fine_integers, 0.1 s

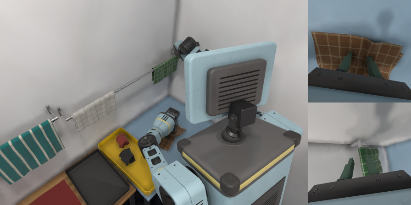R 734 -259 466, 69 -28 -67, -72 -22 -66, 34. L 500 -71 14, 5 2 -100, 31 -95 0, 43. Base. Camera -122 456 1099, 60 -39 -70, -52 -85 2
73404,-25892,46574,-19645,17624,-11066,3366,50007,-7145,1384,-30928,-4894,-746,4273,0,0,0

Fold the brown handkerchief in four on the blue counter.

73480,-25922,46522,-19649,17626,-11058,3366,50048,-7502,984,-30907,-5043,-753,4773,4,-5,-5
